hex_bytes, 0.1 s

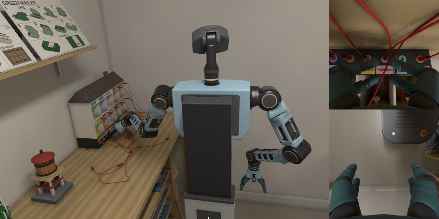R 429 1023 1261, 0 100 0, -96 0 27, 112, tips 19 -66 131, 19 66 131, -19 66 131, -19 -66 131. L -437 789 1647, -78 58 24, -29 0 -96, 18, tips 19 17 109, 19 -17 109, -19 -17 109, -19 17 109. Base. Camera 1681, -3 36 93, 100 8 0

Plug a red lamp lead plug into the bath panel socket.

8008008008008008000008008008008008008008008008008008008008748007337FF8287F9D64800800800800800800800800800800800800800800800
